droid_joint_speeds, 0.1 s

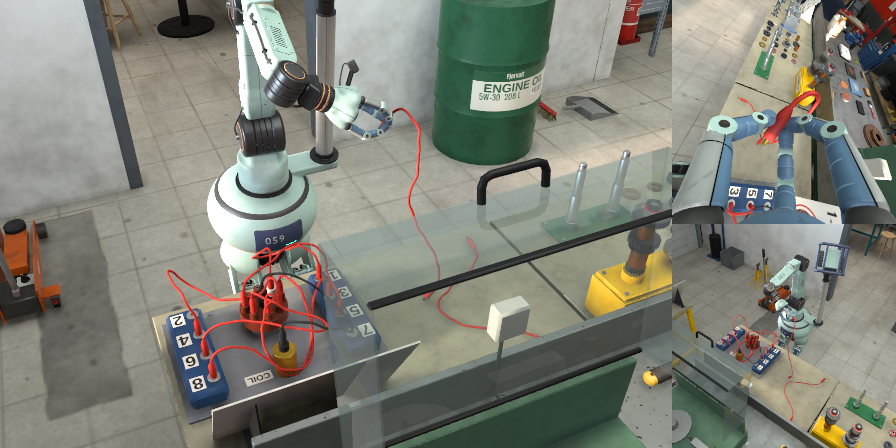R joints 5 -9 108 63 80 -13, 375 186 518, 12 86 -50, 99 -14 0, 8, tips 0 -18 145, 5 7 142, -6 7 141. Torso joints 282. Base. Camera 1617 -423 1280, -74 29 -60, 38 92 -3

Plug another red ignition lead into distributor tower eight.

[0.26, -0.02, 0.46, -0.18, -0.24, -0.28, 0.94, 0.000, 0.000, 0.000, 0.000, 0.000, 0.000, 0.000, 0.000, 0.000, 0.000, 0.000, 0.000, 0.00]
